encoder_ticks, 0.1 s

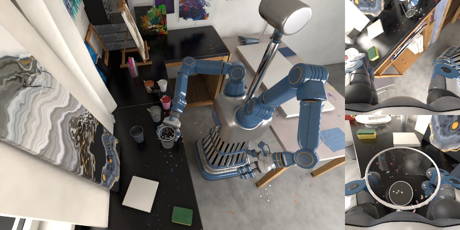R joints 20 78 61 97 48 -19 -40, 576 179 87, 48 78 -40, 85 -52 0, 82, tips 0 -53 116, 15 53 117, -15 51 118. L joints 65 -8 -9 114 45 72 -55, 254 469 233, 69 -33 -65, -63 -72 -30, 115, tips 0 72 116, 15 -71 117, -15 -71 117. Torso joints 175. Camera 604 714 972, -7 -61 -79, -99 16 -3
2272,2932,2740,3149,2596,1827,1593,82,0,-53,116,15,53,117,-15,51,118,2788,1960,1942,3349,2557,2869,1420,115,0,72,116,15,-71,117,-15,-71,117,175

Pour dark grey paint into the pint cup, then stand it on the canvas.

2272,2932,2740,3149,2596,1827,1593,67,0,-49,116,15,49,117,-15,48,118,2787,1958,1943,3352,2557,2866,1421,115,0,70,116,15,-68,117,-15,-68,117,175
